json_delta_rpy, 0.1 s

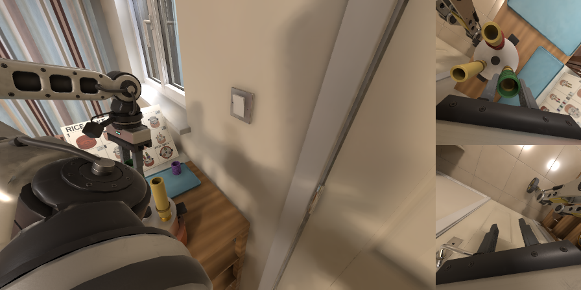R 210 -431 284, 0 0 -100, -66 75 0, 44. L 110 496 279, -16 -8 -98, -38 93 -1, 40. Base. Head 55 33. Camera 91 73 580, 48 69 -54, 82 -57 0

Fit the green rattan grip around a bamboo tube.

{"left": {"position": {"x": -0.2, "y": -0.4, "z": -10.1}, "grip": 0.27}}
